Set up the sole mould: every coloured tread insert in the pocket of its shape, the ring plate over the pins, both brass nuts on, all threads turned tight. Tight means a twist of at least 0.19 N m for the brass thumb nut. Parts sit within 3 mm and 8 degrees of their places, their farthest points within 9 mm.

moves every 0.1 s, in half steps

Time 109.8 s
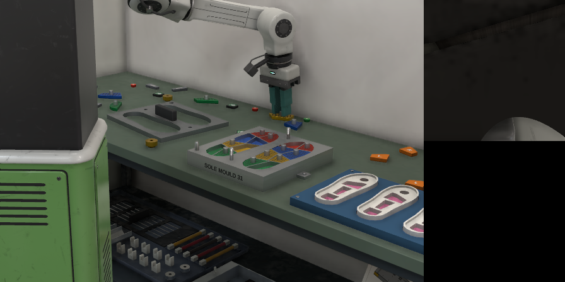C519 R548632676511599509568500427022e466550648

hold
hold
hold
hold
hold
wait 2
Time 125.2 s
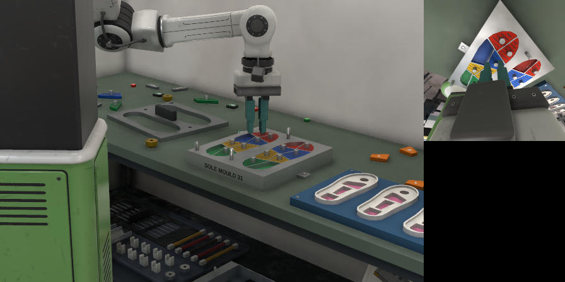C519 R526620609501600493599500513017e446568634

R465460541500496500500e463482527
R453466557502494500500
R438476573502492500500
R430482584500492500500
R425490590500490502500e415476515
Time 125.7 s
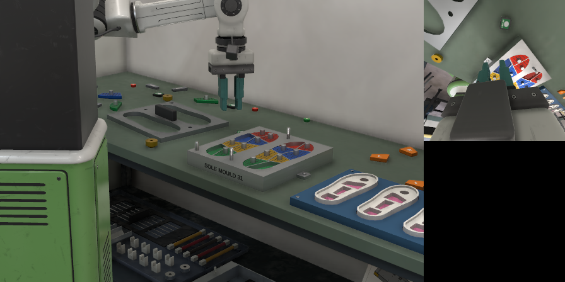C519 R511613627502600494598499519028e430564639

R423494589502490502500e419472512
R423498589502490502500e422472506
R425498590502490500500e427474501
R425500590502490500500e431474499
R425500590502492500500
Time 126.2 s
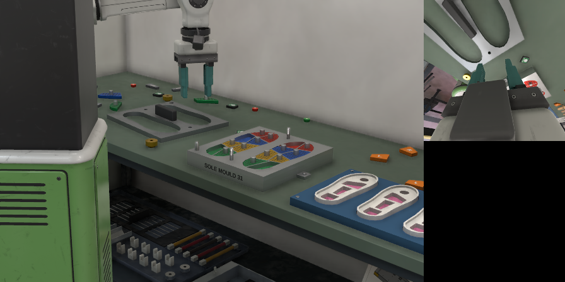C519 R493613648502600496596500527048e410557640

R425500590502492500500
R425498592502490502500
R425498590502490502500
R425500590502490500500e462472500
R425500590502490500500
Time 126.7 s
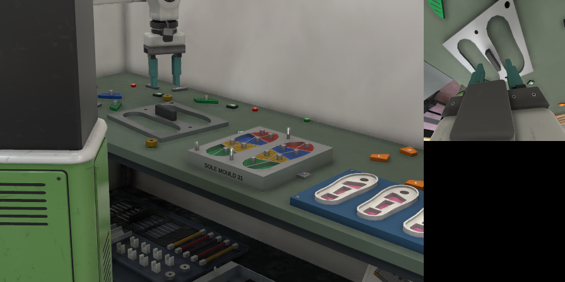C519 R471613674501600497593500536048e397550639

R425498590502490500500
R425498590502492500500
R423500589502490502500
R425500590502490502500e490474513
R425500590504490501500e495472517
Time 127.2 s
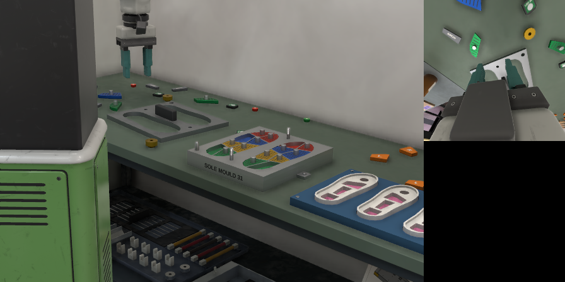C519 R451613698501600498590500544048e393544641

R425504590504492501500e503476519
R426510588502492500500e513480522
R435520579502492500500e521486523
R445528568502492502500
R460534548502494502500
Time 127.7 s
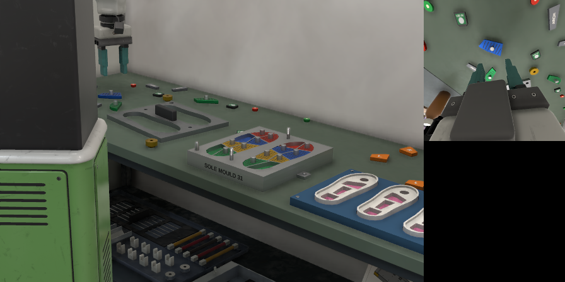C519 R433618719500600499586500551048e397539647

R475536531
R488530514
R497520506502500500500
R502512502
R502506500
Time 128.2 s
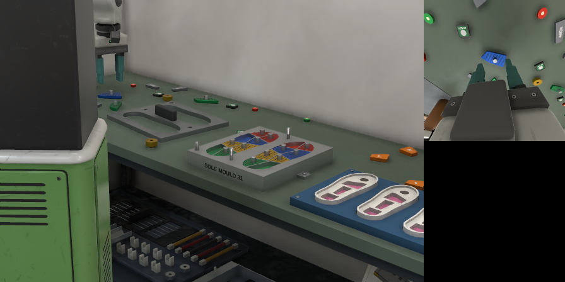C519 R431624722500600500586500551048e401541648

hold
hold
R500512498500500500474
R502524498
R504532499
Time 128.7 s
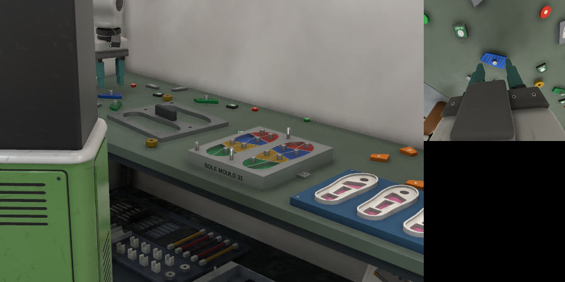C519 R431627722500600500586500551048e402542648

R502530498
R502524498
R502514500
R500506500
hold
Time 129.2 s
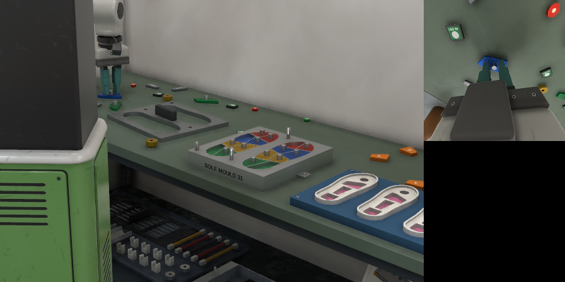C519 R432632722500600500586500551022e406544649

hold
R500500500500500500478
hold
hold
hold
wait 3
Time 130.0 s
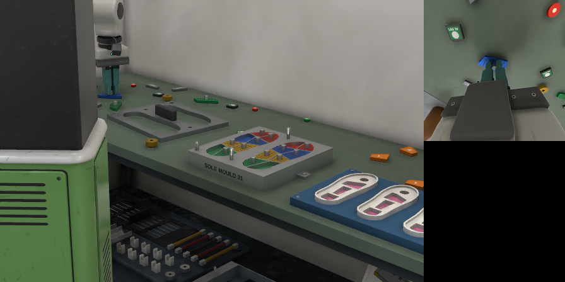C519 R432632722500600500586500551010e406544649

hold
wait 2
R500482500
R502462498
R510444489500506500500e464482494
R520438475500514500500e457482489
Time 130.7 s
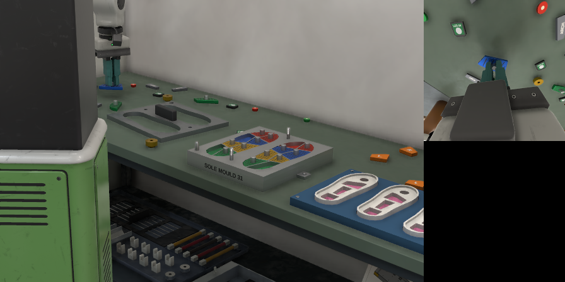C519 R433625721500600500587500550010e401542648

R533442457500524500500e456488483
R548452439498534500500e461494480
R561464422498544500500e469500481
R570474412498552500500e476504482
R575484406498556500500e486506486
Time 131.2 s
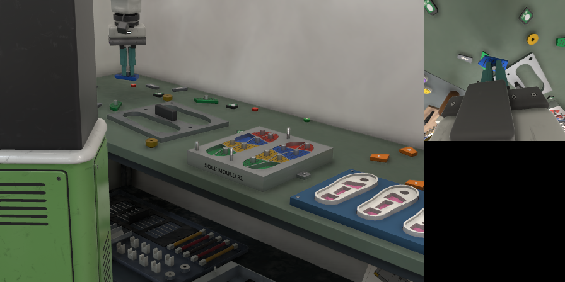C519 R448613702500600500599500514010e392541643

R578492405498556500500e495506491
R578496405500554500500e503506496
R578500405500554500500e510506504
R575500406498554500500e517504509
R575500408498556500500e526504514
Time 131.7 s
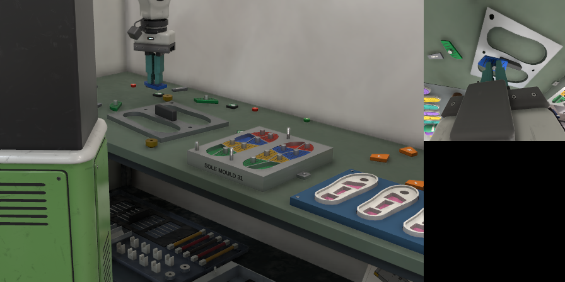C519 R466613679500600500595500469010e393542643

R577500407500556500500e534506517
R575500406500554500500e541506523
R575498406500554500500e549504526
R575498406498554500500e558504527
R575498406498554500500
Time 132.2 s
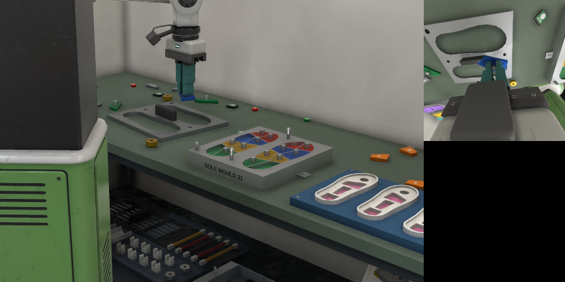C519 R486613655500600500568500427010e405543649

R575500406500554500500
R575500406500554500500
R575500406500554500500
R575504406500554500500e601506516
R575508408500552500500e606506508
